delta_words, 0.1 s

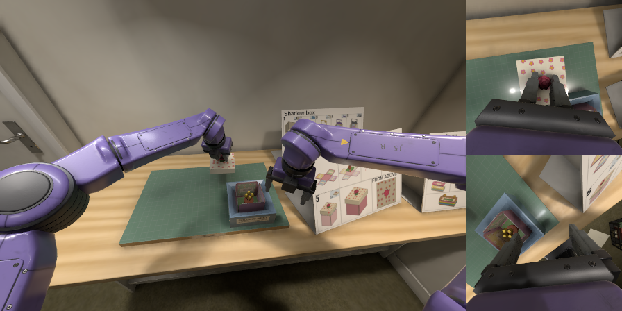R 158 374 308, 6 98 18, 90 3 -43, 94. L -44 381 492, 10 88 46, 98 0 -22, 26. Base. Camera 538, 0 60 80, 100 0 0

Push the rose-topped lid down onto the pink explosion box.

R right 60 up 8 near 30 tipaway 6 ccw 8 tipright 3 L right 40 up 13 near 54 ccw 1 close 5 B500500500
